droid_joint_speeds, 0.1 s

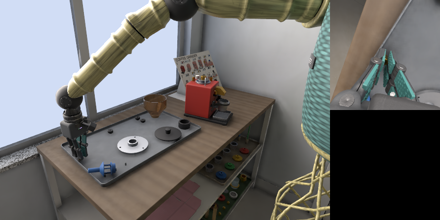R joints 96 -17 14 51 -18 -47 36, 894 121 816, 1 -1 -100, -8 -100 1, 8. Torso joints 785. Base. Camera 301 628 1327, 38 -83 -42, -91 -42 1

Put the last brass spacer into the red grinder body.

[0.00, 0.00, 0.00, 0.00, 0.00, 0.00, 0.00, 1.00, 0.000, 0.000, 0.000, 0.00]
